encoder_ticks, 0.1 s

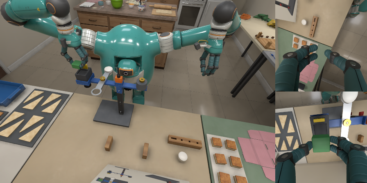R joints 141 92 -89 126 135 -100 -8, 256 -242 417, 1 0 -100, 29 96 0, 35, tips 0 -26 145, 12 26 146, -12 26 147. L joints 103 101 -54 116 116 -106 46, 336 349 423, 21 1 -98, -98 -1 -21, 15, tips 0 16 145, 12 -16 147, -12 -16 147. Torso joints 486. Base. Camera 812 -10 805, -68 8 -73, 7 100 4
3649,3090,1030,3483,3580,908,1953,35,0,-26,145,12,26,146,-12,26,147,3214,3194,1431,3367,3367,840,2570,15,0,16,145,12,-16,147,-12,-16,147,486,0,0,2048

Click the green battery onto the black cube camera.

3634,3102,1040,3542,3589,941,1957,20,0,-9,140,12,13,143,-12,13,143,3214,3192,1430,3366,3366,840,2570,15,0,17,145,12,-16,147,-12,-15,147,486,0,0,2048
